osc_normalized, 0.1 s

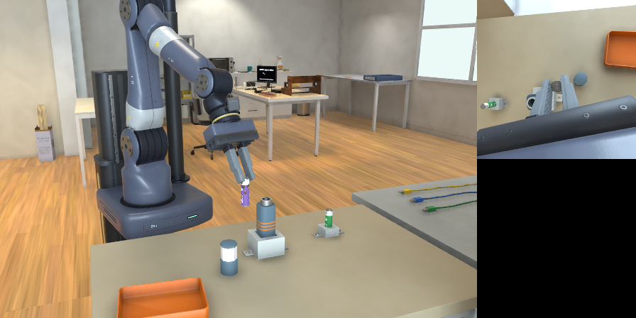R 495 58 207, 53 1 -84, 3 -100 0, 17. Camera 1214 -432 480, -81 53 -26, 55 83 -1

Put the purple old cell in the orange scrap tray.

[0.039, -0.143, -0.047, -0.005, 0.000, -0.076, 0.99]
